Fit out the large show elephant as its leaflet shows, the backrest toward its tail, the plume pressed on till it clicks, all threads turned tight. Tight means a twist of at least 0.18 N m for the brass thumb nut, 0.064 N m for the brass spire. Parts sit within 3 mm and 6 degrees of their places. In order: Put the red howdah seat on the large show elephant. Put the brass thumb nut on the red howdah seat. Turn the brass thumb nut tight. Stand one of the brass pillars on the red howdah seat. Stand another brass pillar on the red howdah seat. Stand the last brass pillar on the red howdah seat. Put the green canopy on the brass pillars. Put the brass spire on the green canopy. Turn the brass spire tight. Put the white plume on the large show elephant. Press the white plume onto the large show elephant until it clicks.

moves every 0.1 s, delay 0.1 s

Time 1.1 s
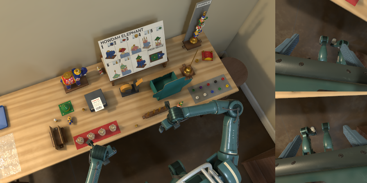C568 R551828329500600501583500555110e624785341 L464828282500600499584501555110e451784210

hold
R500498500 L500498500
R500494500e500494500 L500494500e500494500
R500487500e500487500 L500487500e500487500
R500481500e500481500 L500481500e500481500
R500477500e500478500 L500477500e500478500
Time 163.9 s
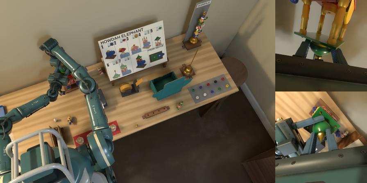C568 R392824419500600499508501600026e444778365 L392833421513524596401500514051e341790315

R500500500501445501500
R500500500501446501500
R500500500500445501500
R500500500500445501500
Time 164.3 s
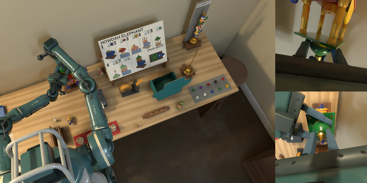C568 R392824419500600499435501576026e444778365 L392833421513524596401500514051e341790315

R500500500500445502500
R500500500501446502500
R500500500501446502500
R500500500501446502500
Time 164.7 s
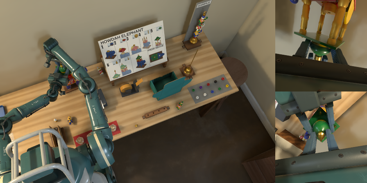C568 R392825418500600499400500508026e443779365 L392833421513524596401500514051e341790315

R500500500500445501500
R500500500500445501500
R500500500500445501500
R500500500500445502500
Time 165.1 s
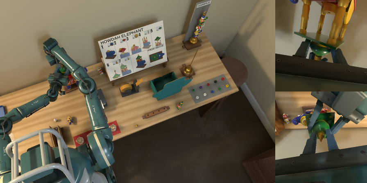C568 R392825418501600499424500435026e443779365 L392833421513524596401500513051e341790315

R500500500500446502500
R500500500501446502500
R500500500501446502500
R500500500500445501500
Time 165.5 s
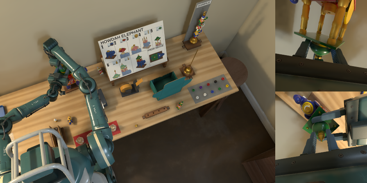C568 R392825418500600499492500400026e444780365 L392833421513524596401500514051e341790315

R500500500500446501500
R500500500500446501500
R501500500500446502500
R500500500500449502500
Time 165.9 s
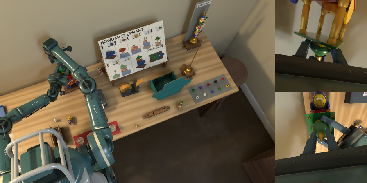C568 R392825419501600499565499424026e444780365 L392833421513524596401500514051e341790315

R500500500500467501500
hold
R500500500500498500500
R500500500500500500483
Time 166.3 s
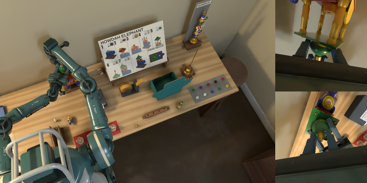C568 R392825419500600499589499455026e444780366 L392833421513524596401500513051e341790315

hold
hold
hold
hold
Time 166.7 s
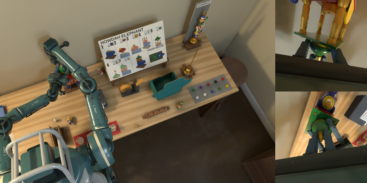C568 R392825419500600499589499455017e444780366 L392833421513524596401500514051e341790315

hold
R500500500500522499500
R500500500500544499500
R500500500500554499500
R500500500500554499500
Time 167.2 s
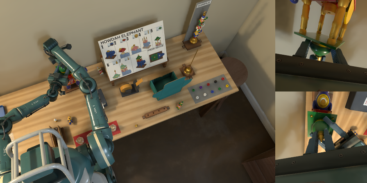C568 R392825419501600499572499430017e444780366 L392833421513524596401500513051e341790315

R500500500500554498500
R500500500499555498500
R500500500499555498500
R500500499500555499500
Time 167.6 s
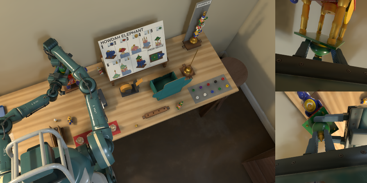C568 R392824419501600499492499400017e443780365 L392833421513524596401500513051e341790315

R500500499500554499500
R499500500500554499500
R499500500499555498500
R500500500499555498500
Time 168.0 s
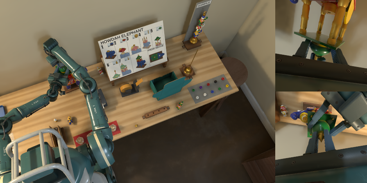C568 R392825418500600499424500435016e444780366 L392833421513524596401500513051e341790315

R500500500500554499500
R500500500500554499500
R500500500500555498500e500496499
R500500500499555498500
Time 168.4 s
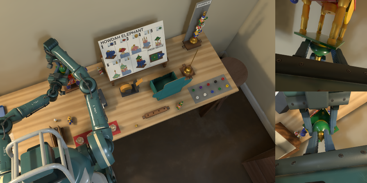C568 R392825418500600499400500508016e444780366 L392833421513524596401500513051e341791315

R500500500499555498500
R500500500500554498500
R500500500500554498500
R500500500499555499500
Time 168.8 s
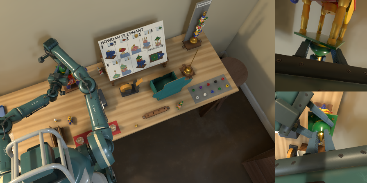C568 R392825419500600499435501576016e444779365 L392833421513524596401500514051e341790315

R500500500499555499500
R500500500499555498500
R500500499499555498500
R500500499499551498510
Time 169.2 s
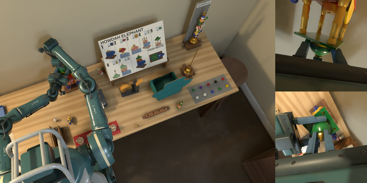C568 R392825419500600499508501600016e444778365 L392833421513524596401500513051e341790315

R500500500500533499500
hold
R500500500500502500500
R500500500499497500500
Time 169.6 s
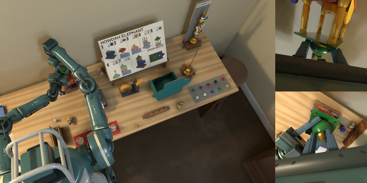C568 R392825419500600500546500589026e444778365 L392833421513524596401500514051e341791315

R500500499500478501500
R500501499500458501500
R501500500500447501500
R500500500500446501500
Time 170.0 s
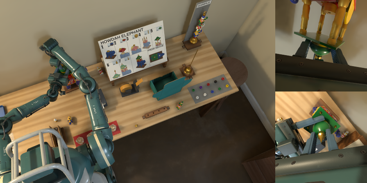C568 R392825418500600499508501600026e444778365 L392833421513524596401500514051e341791315

R500500500500446502500
R500500500500445502500
R500500500501445502500
R500500500501445502500
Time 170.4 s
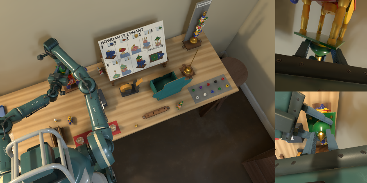C568 R392825418500600498435501576026e444779365 L392833421513524596401500514051e341791315

R500500501501445502500
R500500500500445501500
R500500500500446501500
R500500500500446502500
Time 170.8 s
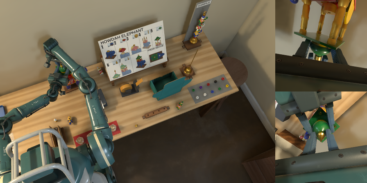C568 R392825418501600498400501508026e444779365 L392833421513524596401500513051e341790315

R500500500501445502500
R500500500501445502500
R500500500501445501500
R500500500500445501500
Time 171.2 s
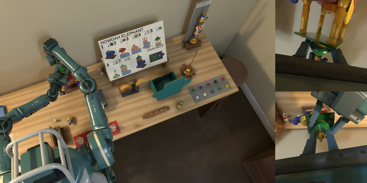C568 R392825418500600499424500435026e444779365 L392833421513524596401500514051e341790315

R500500500500445501500
R500500500500445502500
R500500500500445502500
R500500500500446502500
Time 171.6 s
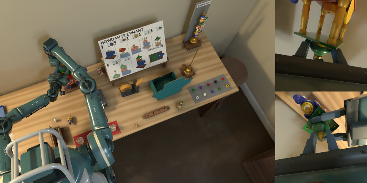C568 R392825418501600499492499400026e444780365 L392833421513524596401500514051e341790315

R500500500500446501500
R500500500501446501500
R500500500501445502500
R500500500500449502500
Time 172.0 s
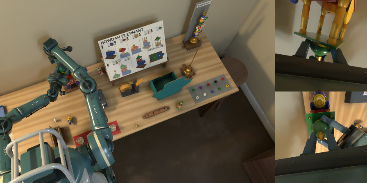C568 R392825418501600500565499424026e444780366 L392833421513524596401500514051e341790315

R500500500500468501500
R500500500500487500500
hold
R500500500500500500483
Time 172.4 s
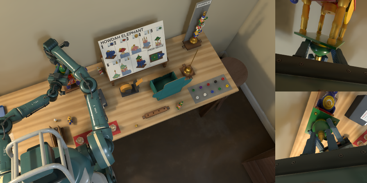C568 R392825419500600500589500455026e444780366 L392833421513524596401500514051e341790315

hold
hold
hold
hold
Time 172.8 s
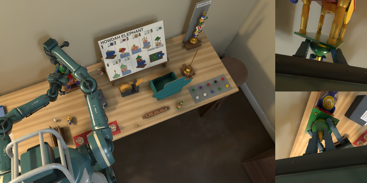C568 R392825418500600500589500455017e444780366 L392833421513524596401500513051e341790315

R500500500
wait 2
R500500500500522499500
R500500500500544499500
R500500500499554499500
R500500500499554499500
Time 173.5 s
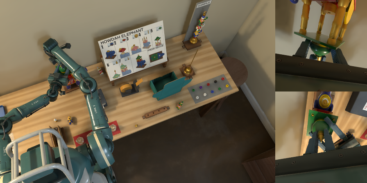C568 R392825418500600500572500430017e444780366 L392833421513524596401500513051e341790315

R500500500499554498500
R500500500500554498500
R500500500500555498500
R500500500500555499500
